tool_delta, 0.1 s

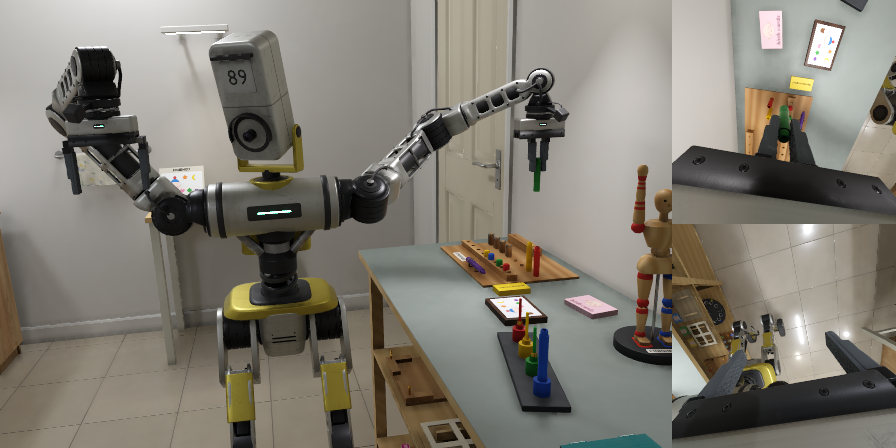R -414 162 1009, 0 100 0, -99 0 -13, 110. L 495 234 1414, 0 100 1, -100 0 -4, 15. Base. Camera 559, -1 24 97, 100 5 0

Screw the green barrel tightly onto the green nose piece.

R500500500 L546516473499501502493 B500500500
